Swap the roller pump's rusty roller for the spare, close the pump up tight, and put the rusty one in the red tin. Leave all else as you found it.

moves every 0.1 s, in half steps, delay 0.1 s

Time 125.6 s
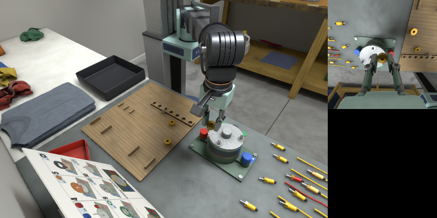C543 R526604346500600500425500566026e529552369

R427508567500618500500
R432514562500616500500
R438522556500618500500
R446532549500618500500
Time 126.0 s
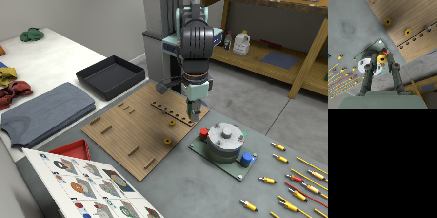C543 R514605357500600500484500599026e518553380

R453542543500618500500
R460552537502618501500
R467560531501618503500
R474570524499618502500
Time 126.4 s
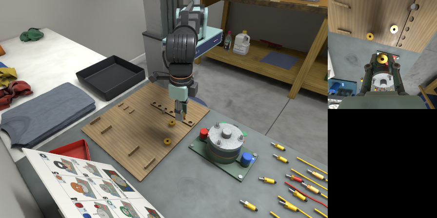C543 R506612364500600500550500587026e511559388

R481578518499618502500
R486584511500614500500
R491586507500608500500
R497574503500586500500
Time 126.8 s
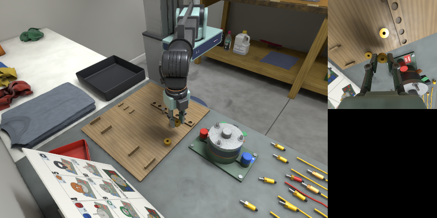C543 R503625367500600500593500537026e508570391

R499558502500562500500
R500540500500534500500
R500530500
R500518500
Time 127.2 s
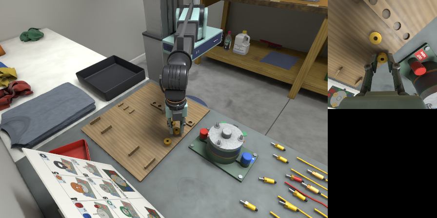C543 R503635368500600501600500503026e508580392

R500510500500502500512
hold
hold
hold
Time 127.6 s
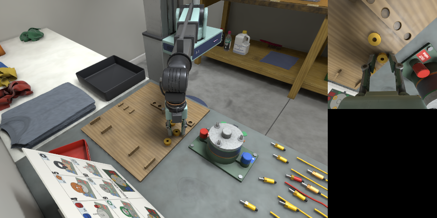C543 R503637368500600501600500502038e508582392

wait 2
R500486500500498500500
R500466500500494500500
R503432499498478499500
R509404495500456500500
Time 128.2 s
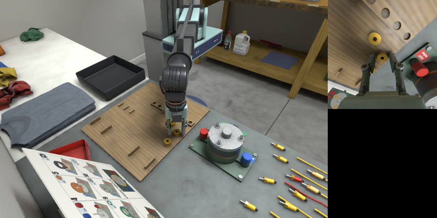C543 R503635368500600501600500503038e508580392

R528380486500428500500
R551372474500408500503
R584388458500398500500
R612414444500396500500
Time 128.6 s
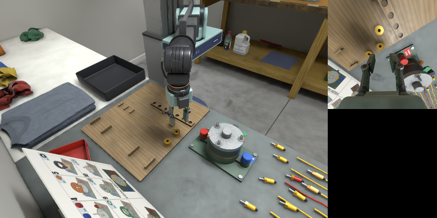C543 R506617366500600500593500536038e511565390

R632448431500402500500
R641476426500408500500
R632504433500416500500
R614526443501424498500
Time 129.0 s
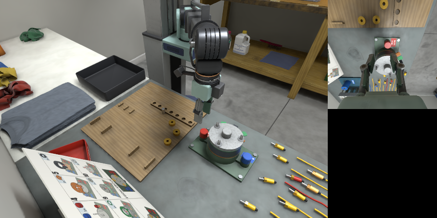C543 R526606355499600500558500581041e528554380

R575542463501444498500
R539548480501464498500
R512548492
R503542499
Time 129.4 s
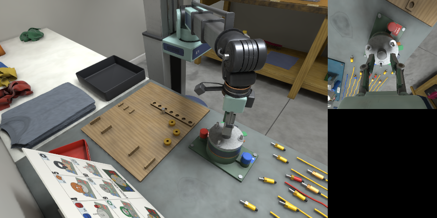C543 R542612348500600500524500597041e541561372

R502528501498498499500
R500516500498500499479
hold
R500502500500500500500
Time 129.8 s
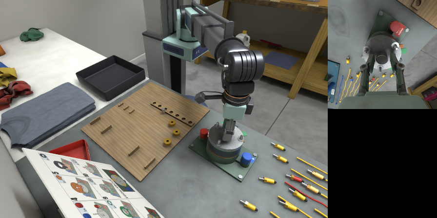C543 R542617348500600500523500597041e541564372

hold
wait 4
R500496500
R500494500
R500490500500502500500
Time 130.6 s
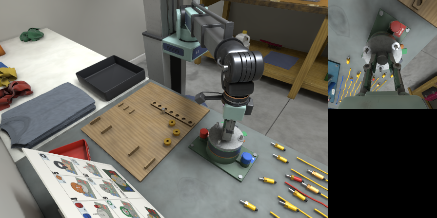C543 R542617347500600500523500597029e541564372

R500488500500506500500
R500488500
R500488500
R499486502500500500500
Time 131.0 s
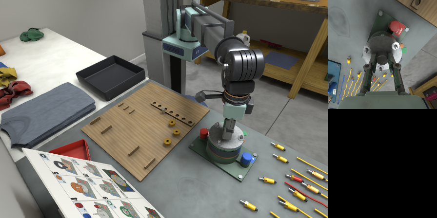C543 R542616347500600500525500597029e541563372

R499480502500496500500
R499478502
R500476500
R500472500
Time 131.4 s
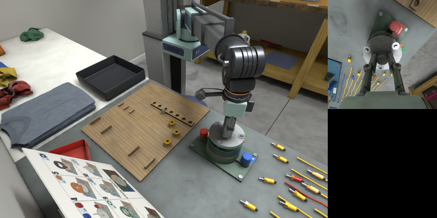C543 R542613347500600500523500597029e541560372

R502468501
R502464501
R500460500
R497454501
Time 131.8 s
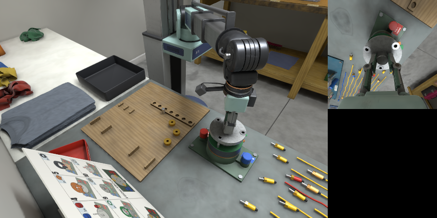C543 R542609348500600500523500597029e541557372

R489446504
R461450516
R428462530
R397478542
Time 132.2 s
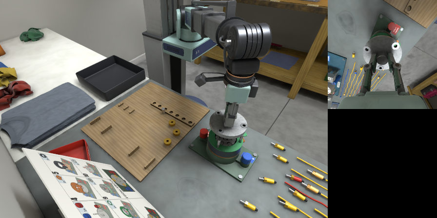C543 R539600349500600500523500597029e537549374

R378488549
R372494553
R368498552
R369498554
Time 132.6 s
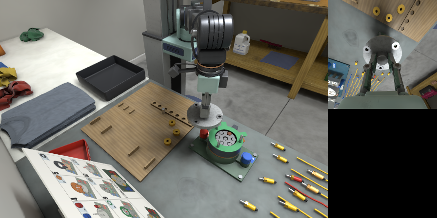C543 R522598356500600500523500597030e523548380

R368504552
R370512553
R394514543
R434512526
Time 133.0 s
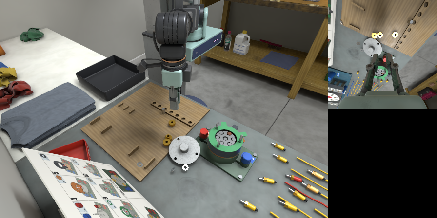C543 R500599365500600500523500597020e504548388

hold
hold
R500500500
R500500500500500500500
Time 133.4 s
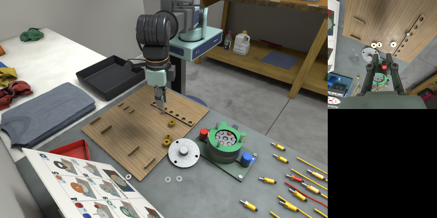C543 R491600368500600500523500597020e497549391

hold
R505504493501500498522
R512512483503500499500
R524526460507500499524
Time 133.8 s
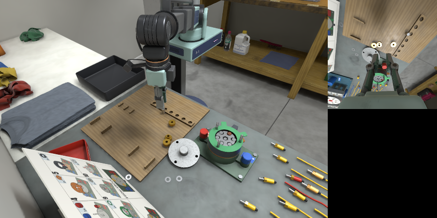C543 R492600367501600500523500597020e497550391

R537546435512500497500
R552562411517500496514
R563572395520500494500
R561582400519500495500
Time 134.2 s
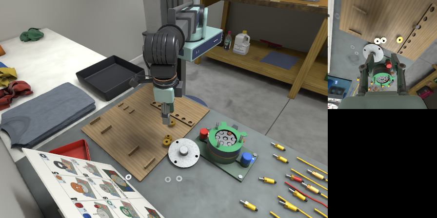C543 R498608357502600507523492597045e501555379

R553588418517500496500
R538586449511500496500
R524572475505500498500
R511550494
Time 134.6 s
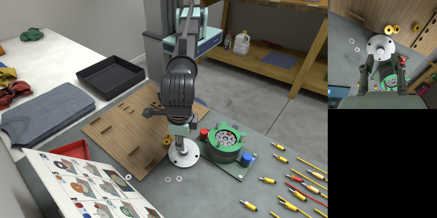C543 R506622344505598517522483596045e507568359

hold
hold
hold
hold
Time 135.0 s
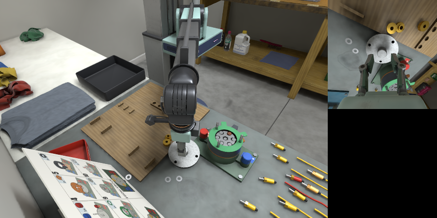C543 R507627343505598517522483596045e508573358

R500508500
R499518502
R500528504
R502534505
R502532505
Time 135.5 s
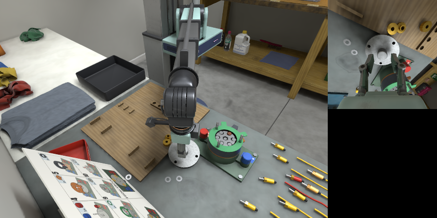C543 R507630344505598517522482596045e508575359

R500526504
R501518503
hold
hold
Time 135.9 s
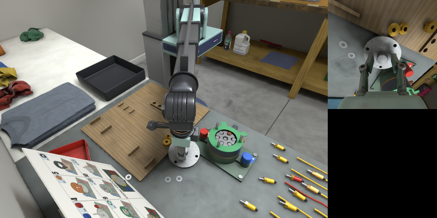C543 R507634344505598517522483596045e508580359

R500502500
R500502500500500500475
hold
R500500500
hold
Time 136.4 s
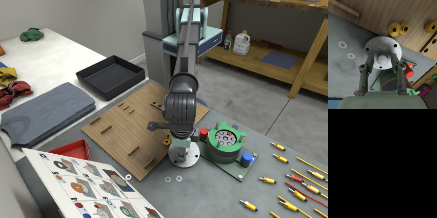C543 R508635344505598517522483596045e509580359

hold
hold
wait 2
R498490499
R499478497
